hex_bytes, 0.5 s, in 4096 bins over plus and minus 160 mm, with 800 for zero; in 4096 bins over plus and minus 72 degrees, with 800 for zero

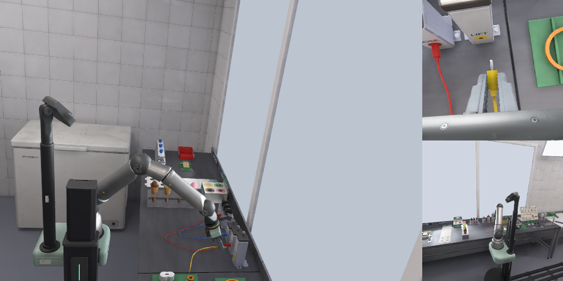R 189 1065 1440, 42 91 4, 11 0 -99, 12. Base. Camera 1188, 5 35 94, 99 -13 0

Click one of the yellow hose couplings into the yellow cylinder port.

6E08FE4317D17DD86EFF1800800800
